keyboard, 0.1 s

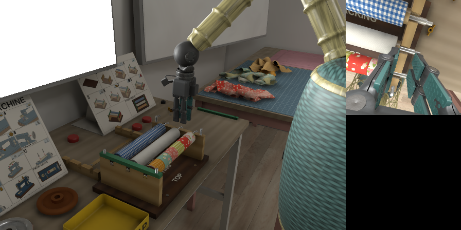R 56 481 1057, 0 100 -1, 49 1 87, 25. Base. Camera 1394, 2 41 91, 100 -4 0

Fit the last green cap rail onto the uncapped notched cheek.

> d13 f1 w21
